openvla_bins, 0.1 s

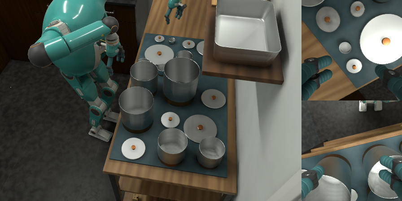R -168 -167 1311, 0 62 79, 36 -74 57, 82, tips 0 -50 146, 12 49 147, -12 49 147. L 136 -492 1635, -1 61 79, -73 54 -42, 64, tips 0 44 145, 12 -37 147, -12 -37 147. Base. Camera 2051, 0 -61 -79

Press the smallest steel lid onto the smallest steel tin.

128 128 128 128 128 128 167 128 128 128 128 128 128 128 128 128 133 137 130 128 133 135 94 128 125 128 128 131 128 128 131 128 128 128 128
